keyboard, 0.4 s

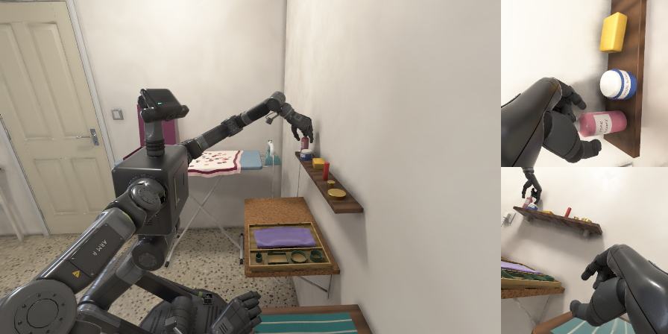R -7 565 424, 57 49 66, 49 -85 21, 21, tips 15 22 124, 15 72 125, 6 43 74, -10 40 66, -21 39 60. L 249 268 1024, 35 86 37, -73 0 68, 34, tips 15 -13 124, 15 -80 125, 6 -43 74, -10 -40 66, -21 -39 60. Base. Camera 643, -1 36 93, 100 2 0

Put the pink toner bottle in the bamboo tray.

R> x1 L> r1 x3 thumb 0 -5 0 index 0 3 0
